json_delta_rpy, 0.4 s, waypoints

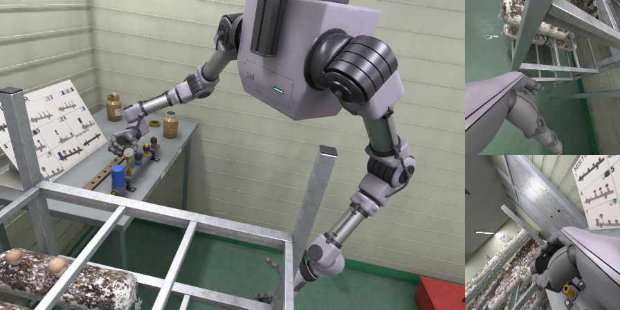R 348 -364 1021, -5 100 -5, 99 5 10, 32, tips 14 22 124, 22 69 125, 5 70 125, -12 43 56, -28 40 51. L 50 136 758, 29 -85 -44, -56 -52 64, 96, tips 15 12 123, 26 -105 124, 5 -106 125, -16 -106 122, -40 -102 103. Base. Camera 549 579 1546, -50 -72 -48, -85 50 13

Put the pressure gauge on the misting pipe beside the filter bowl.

{"right": {"position": {"x": 0.3, "y": -0.1, "z": -4.9}, "rotation": {"roll": -0.5, "pitch": 0.9, "yaw": 3.8}, "grip": 0.18, "thumb": {"thumb_x": 2.2, "thumb_y": 23.2, "thumb_z": -6.1}, "index": {"index_x": -0.9, "index_y": -11.8, "index_z": -2.9}, "middle": {"middle_x": 0.0, "middle_y": -12.3, "middle_z": -4.1}, "ring": {"ring_x": 0.1, "ring_y": 0.1, "ring_z": 0.0}, "little": {"little_x": 0.2, "little_y": 0.1, "little_z": 0.0}}, "left": {"position": {"x": -0.1, "y": 0.0, "z": 0.0}, "index": {"index_x": 0.0, "index_y": 0.1, "index_z": 0.0}, "middle": {"middle_x": 0.0, "middle_y": 0.1, "middle_z": 0.0}}, "base": {"forward": -0.2, "left": 0.0, "turn_left": 0.0}}
